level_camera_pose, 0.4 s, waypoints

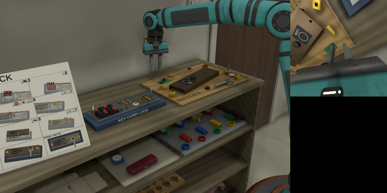R 33 487 1318, 0 100 0, -97 0 -24, 26. Base. Camera 592, -2 43 90, 100 4 0
R508622580500600500403500476026 B500500500

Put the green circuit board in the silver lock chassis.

R518630594501600500412500452026
